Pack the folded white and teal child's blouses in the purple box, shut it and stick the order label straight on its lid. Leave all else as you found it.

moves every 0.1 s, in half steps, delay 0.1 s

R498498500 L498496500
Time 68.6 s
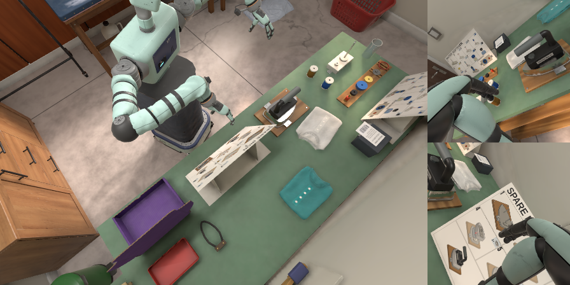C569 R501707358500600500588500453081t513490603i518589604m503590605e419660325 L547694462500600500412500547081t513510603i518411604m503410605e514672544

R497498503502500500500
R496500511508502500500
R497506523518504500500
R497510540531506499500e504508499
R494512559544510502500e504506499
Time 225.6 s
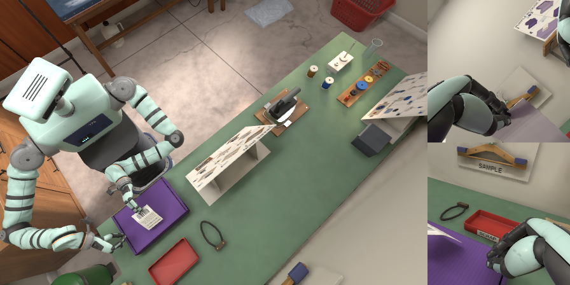C569 R397734238544582537565499424000t512534604i517542605m503540604e292722244 L414726262556549434468587538000t512465604i518459605m504457605e444730344

L499510504m500511494
Lm499512493
L500496502
Lm501508496
hold
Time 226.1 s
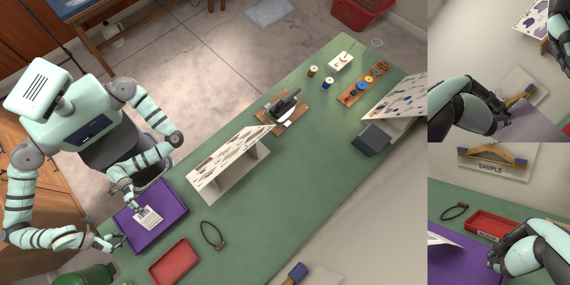C569 R397734238544582537565499424000t512534604i517542605m503540604e292722244 L414729262556550433468587538000t512466604i518459605m503458605e443731344

hold
L503498505
hold
hold
hold
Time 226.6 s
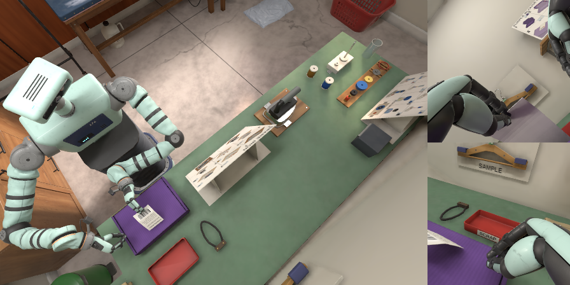C569 R397734238544582537565499424000t512534604i517542605m503540604e292722244 L414729262556550433468587538000t512466604i518459605m503457605e443731345

L496508509499496502500
L491522514497492503500
L487528515497492503500
L488528517
L488528517500498500500
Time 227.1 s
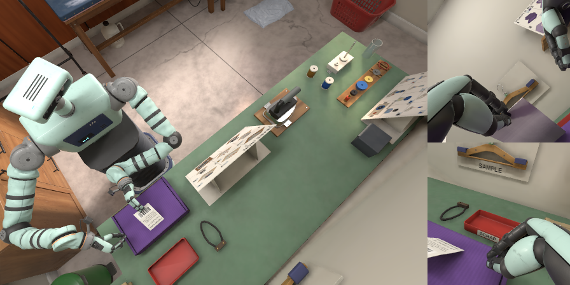C569 R397734238544582537565499424000t512534604i517542605m503540604e292722244 L412734265558550435465587535000t512466604i518459605m503457605e440737346

L490528517e491514506
L491530514e493512506
L491532513e492514508
L491528513e492514508
L493524512e494512508
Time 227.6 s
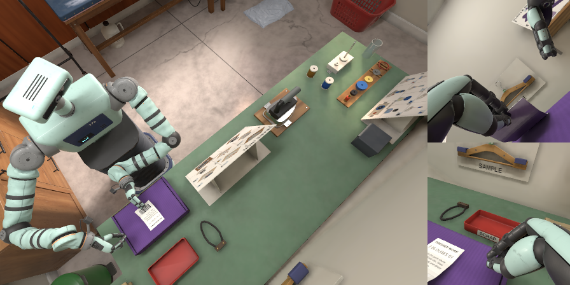C569 R397734238544582537565499424000t512534604i517542605m503540604e292722244 L410743268558550436465587535000t512466604i518459605m503457605e437742348

L498514507e497506505
hold
hold
hold
R515502513
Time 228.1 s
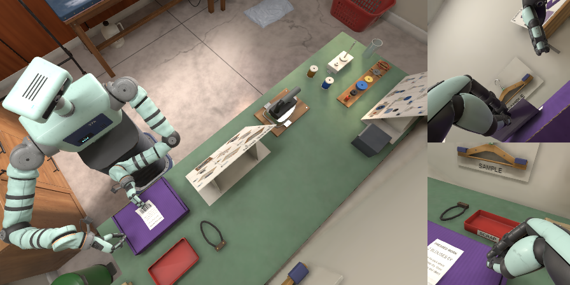C569 R397734238544582537565499424000t512534604i517542605m503540604e292722244 L409746269558550436465587535000t512466604i518459605m503457605e436743349

R533508525
R552514535
R564520544
R567522548500502500500
R567522548
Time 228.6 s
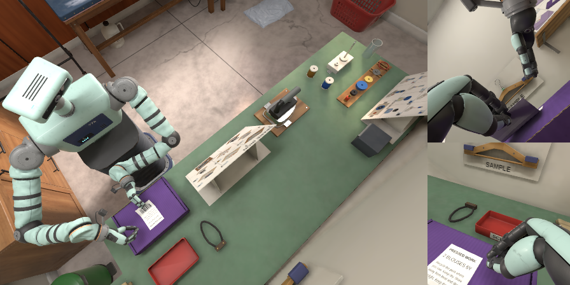C569 R410739246544582537565500424000t512534604i517542605m503540604e302726244 L409746269558550436465587535000t512466604i518459605m503457605e436743349

R564522544
R554524538
R533530525
R511532512 L499498502m501509494
R501524504
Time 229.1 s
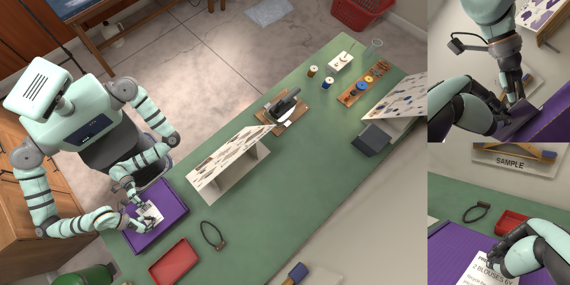C569 R423747255544582537565500424000t512534604i517542605m503540604e317732248 L409746269558550436465587535000t512466604i518459605m503457605e436743349

R499516502
R499508502
Rm500501501 Lt506480491m502508496
hold
Lm501509495
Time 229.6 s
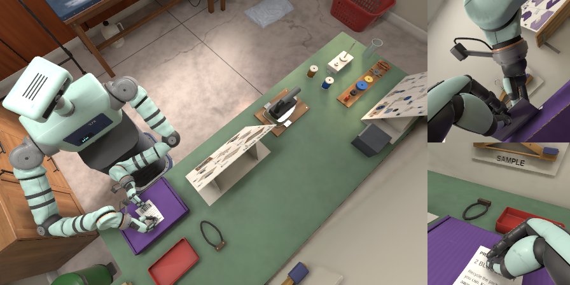C569 R423750255544582537565499424000t512534604i517542605m504540603e317734250 L409746269558550436465587535000t512466604i518459605m504457605e436743349

Lt504484494i498513494
R499506502 L499496502t501495498i499504498m499503498
R499508502 Lt500501500i500499500m499499500
L500496500i500499500m500498500
L500496500t500502500i500498500m500498500
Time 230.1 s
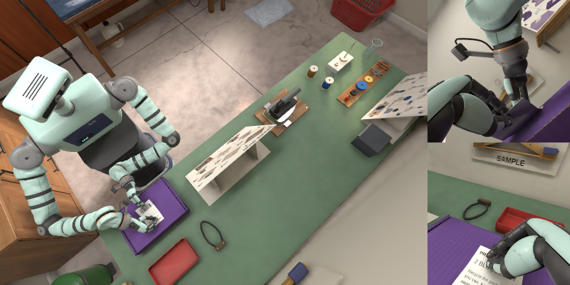C569 R423750255544582537565499424000t512534604i517542605m504539603e317735250 L409746269558550436465587535000t512467604i518458605m505457605e436744349

Lt500502500i500498500m500497500
Lt500506500i500493500m500493500
Lt500510500i500489500m500491500
L500496502t501511500m499493500
Lt501509500m499496500
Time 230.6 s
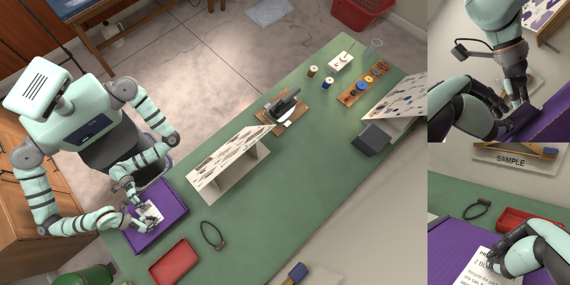C569 R423750255544582537565499424000t512534604i517542605m504539603e317735250 L409746269558550436465587535013t512475604i518449605m505448605e436743349

Lt501506500
hold
Lm500499500
hold
Lt501492499i499504499m500502499
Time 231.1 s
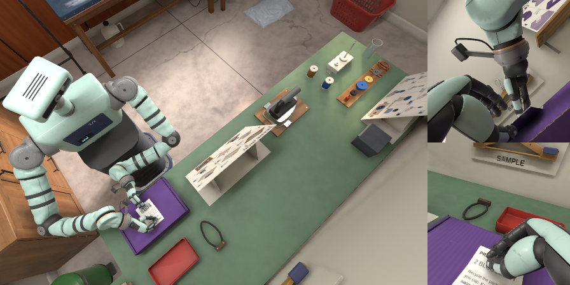C569 R423750255544582537565499424000t512534604i517542605m504539603e317735250 L409746269558550436465587535024t512482604i518446605m504446605e436743349

Lt501483496i499509497m500505498
Lt502475493i499514495m500508498
Lt502482494m500506498
Lt500510504i501490503m500494502
Lt499516505i501487504
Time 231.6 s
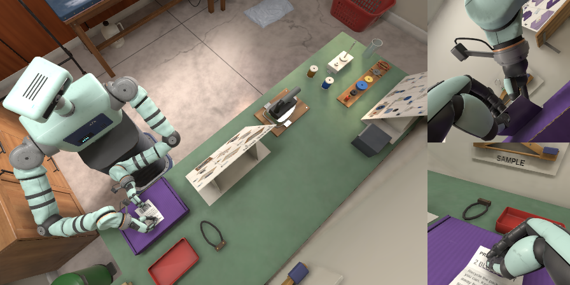C569 R423750255544582537565499424000t512534604i517542605m504539603e317735250 L409746269558550436465587535000t513465601i517455602m504453603e436743349

Lt500517504i501488503
Lt500512502i500496501
L500498500i500501500
L498498507
L493496514t501500500
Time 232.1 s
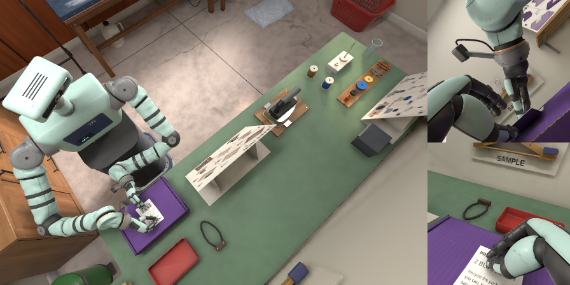C569 R423750255544582537565499424000t512534604i517542605m504539603e317735250 L409746270558550436465587535027t513484606i518444606m504444605e436744349

Rm500502502 L493492522t500497499
L500488525t500494499
L523478527t500494499
L544468531e547478526
L561462533500502502500e564464534
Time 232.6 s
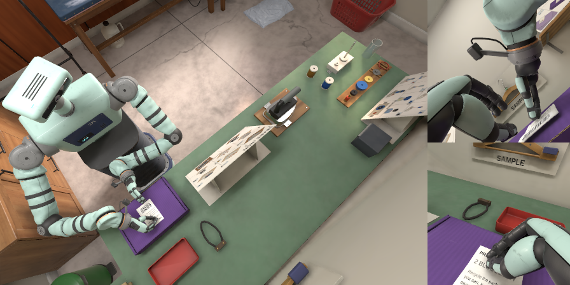C569 R423750255544582537565499424000t512534604i517542605m504539603e317735250 L411742276558550436465587535022t513479605i518445606m504444605e438745353

R499504502 L569460531503506503500e572452544
R497490505 L575460529507510502500e581430555
R492476510 L580460526511516504500e586406566
R481474523 L584460525514518505500e582386577
R470486536 L584460525514520507500e568374587
